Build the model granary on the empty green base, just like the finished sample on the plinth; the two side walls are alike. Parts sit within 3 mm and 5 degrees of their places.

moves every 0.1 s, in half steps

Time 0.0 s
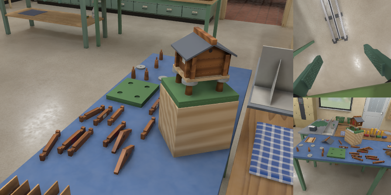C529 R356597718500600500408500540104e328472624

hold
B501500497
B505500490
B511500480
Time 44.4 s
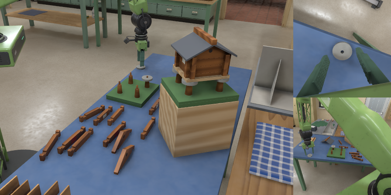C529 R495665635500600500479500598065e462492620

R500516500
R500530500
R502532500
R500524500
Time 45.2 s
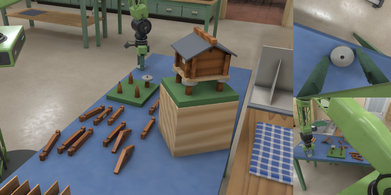C529 R495672635500600500479500598065e465498621

hold
hold
hold
hold
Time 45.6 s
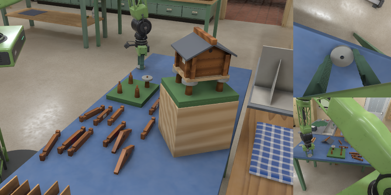C529 R495672635500600500479500598049e465498621

hold
hold
R500500500500500500490
hold
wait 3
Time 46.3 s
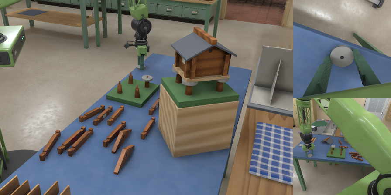C529 R495672635500600500479500598049e465498621

R500482498
R497462492
R494452470
R488454447
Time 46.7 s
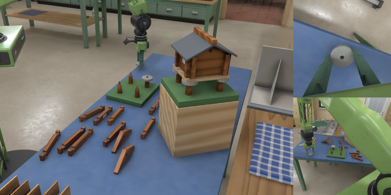C529 R494664631500600500479500598049e463492618

R485458425
R480462411
R481466407
R481466405
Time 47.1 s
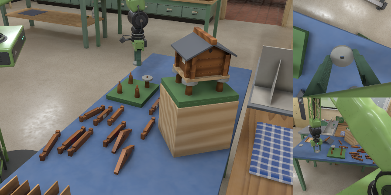C529 R491656612500600500479500598049e462482604

R481464407
R479466405
R479468407
R479468407
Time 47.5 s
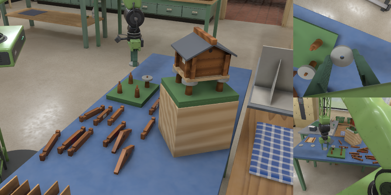C529 R487649591500600500479500598048e461474587

R482472411
R482482419
R490502443
R494514466
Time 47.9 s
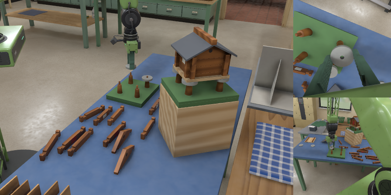C529 R484647576500600500479500598048e460470574

R497514486
hold
hold
hold
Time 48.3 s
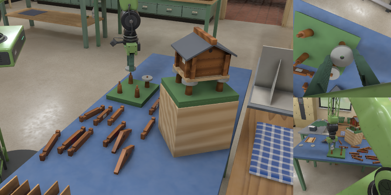C529 R484648575500600500479500598048e462471572

R500508500
R500514500
R502518500
R500516500
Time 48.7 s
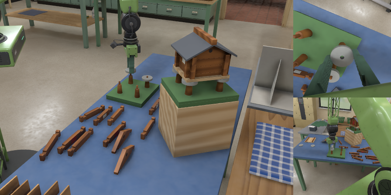C529 R484651575500600500479500598048e463473573

R500512500
R500512500
R500520500
R500528500
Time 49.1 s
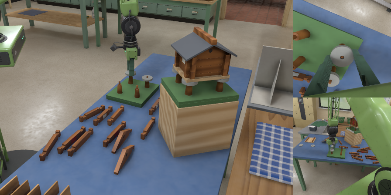C529 R484655575500600500479500598048e466476573

R500520500
hold
hold
hold
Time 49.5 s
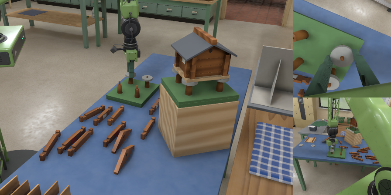C529 R484656575500600500479500598048e467479573

R500500500500500500514
hold
hold
hold
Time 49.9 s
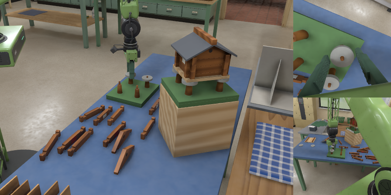C529 R484656575500600500479500598062e467479573

R504490502
R506472506
R519464517
R540470533
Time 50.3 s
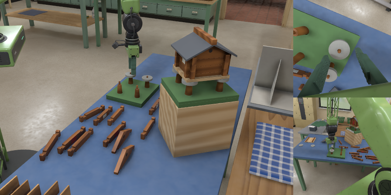C529 R487651578500600500479500598062e464475574

R561484548
R576498559
R581510563
R583516564
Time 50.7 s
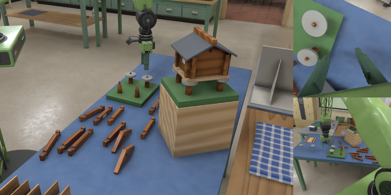C529 R503651591500600500479500598062e465477582

R583518564
R583518564
R583520564500500498503
R583518564
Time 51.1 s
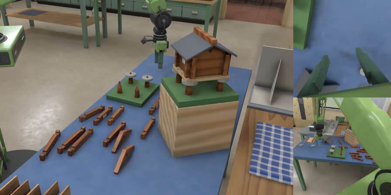C529 R521655605500600500479500598065e470487591

R581518567
R583518564
R581520563
R578524561
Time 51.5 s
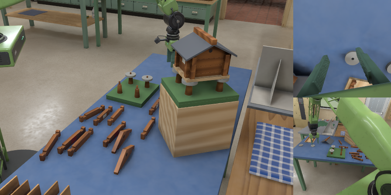C529 R538659619500600499479500598065e474499599

R566530550
R542536533
R521530517
R509514507
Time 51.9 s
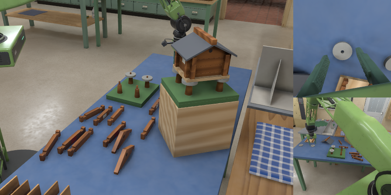C529 R547665626500600500479500598065e479510604

hold
hold
hold
R498516498
R498528498
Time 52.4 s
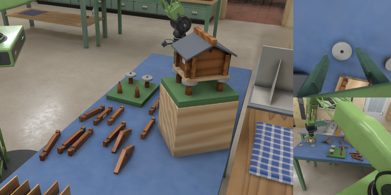C529 R546666626500600500479500598065e479511604

R500532500
R502524500
R500516500
R500510500
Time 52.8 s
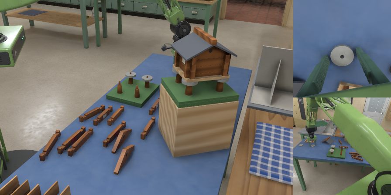C529 R546672626500600500479500598065e481516605

hold
R500500500500500500478
hold
hold
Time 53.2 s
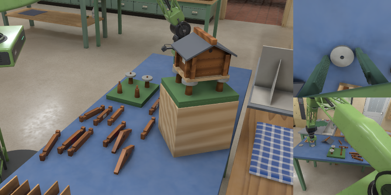C529 R546672626500600500479500598058e481516605

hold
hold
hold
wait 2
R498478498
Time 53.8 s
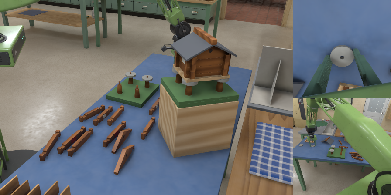C529 R546672626500600500479500598051e481516605

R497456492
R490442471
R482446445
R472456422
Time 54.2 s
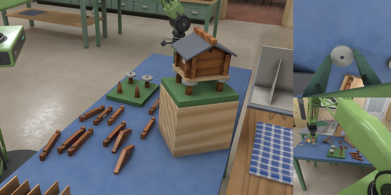C529 R544661620501600500479500598051e478506600

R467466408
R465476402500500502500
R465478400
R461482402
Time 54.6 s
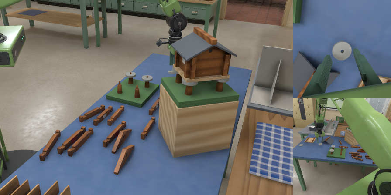C529 R537655599500600500479500598052e476495586

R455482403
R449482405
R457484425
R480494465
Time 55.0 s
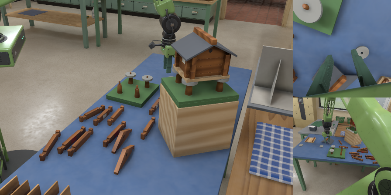C529 R528652579500600500479500598043e473487572

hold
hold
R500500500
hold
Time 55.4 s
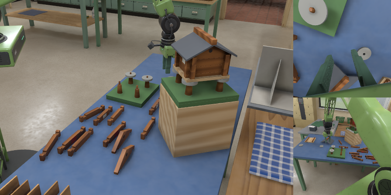C529 R527651578500600500479500598043e473487572

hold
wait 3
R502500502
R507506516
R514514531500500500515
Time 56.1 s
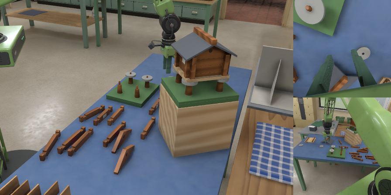C529 R528652581500600500479500598043e473487573

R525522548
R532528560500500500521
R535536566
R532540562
